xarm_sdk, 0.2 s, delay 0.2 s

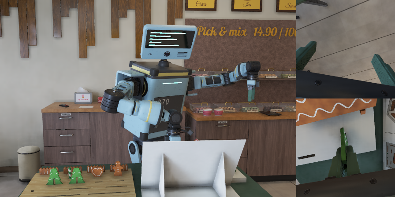R 397 -268 907, 0 0 -100, 81 -58 0, 7. L 415 431 1151, 0 -1 -100, -35 94 0, 110. Base. Camera 1323 -1241 1367, -75 65 -12, 66 76 0
right.set_servo_cartesian([397.1, -268.1, 906.6, 179.9, -0.4, 54.4])
right.set_gripper_position(52)
left.set_servo_cartesian([415.0, 431.4, 1151.0, -179.7, -0.4, -159.4])
left.set_gripper_position(850)
base.move(0.0, 0.0, 0.0)

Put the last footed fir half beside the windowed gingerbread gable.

right.set_servo_cartesian([397.1, -268.1, 900.5, 179.9, -0.4, 54.4])
right.set_gripper_position(58)
base.move(-0.1, -0.1, 0.0)
